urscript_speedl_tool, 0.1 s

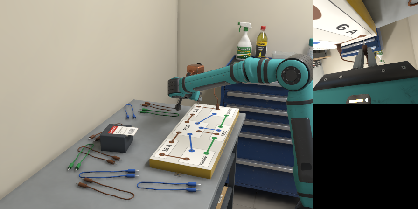R 208 613 1701, 54 49 69, -79 0 62, 12. Base. Camera 703, 0 35 94, 100 1 0

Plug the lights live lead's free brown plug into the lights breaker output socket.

speedl(in_tool([0.029, 0.002, 0.017, 0.00, 0.00, 0.00]), a=5)
rq_move(255)
set_base([0.000, 0.000, 0.00])
